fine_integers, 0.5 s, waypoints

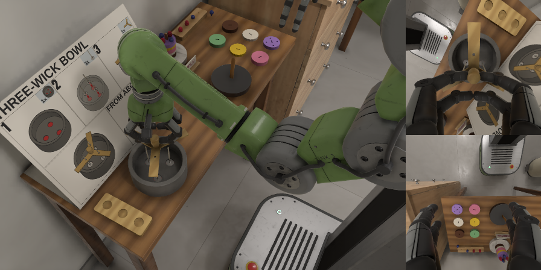R 328 -321 217, 0 0 -100, 0 100 0, 126, tips 18 -74 147, 18 74 147, -18 74 147, -18 -74 147. L 463 174 129, 0 -1 -100, 87 49 0, 14, tips 18 15 130, 18 -15 131, -18 -8 127, -18 8 127. Base. Camera 146 521 793, 28 -50 -82, -86 -51 1
32774,-32113,21695,-2,-31396,-19,12610,1842,-7382,14668,1842,7363,14674,-1842,7364,14674,-1842,-7364,14674,46334,17392,12889,15922,27062,-97,1435,1845,1532,13048,1842,-1504,13073,-1842,-759,12653,-1842,795,12651,0,0,0

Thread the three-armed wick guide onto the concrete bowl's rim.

32773,-32154,21685,0,-31405,-14,12610,1842,-7381,14669,1842,7362,14675,-1842,7362,14675,-1842,-7362,14675,46469,17687,11827,15922,27060,6,42,1845,983,12766,1842,-691,12724,-1842,-800,12632,-1842,844,12625,-11,2,0
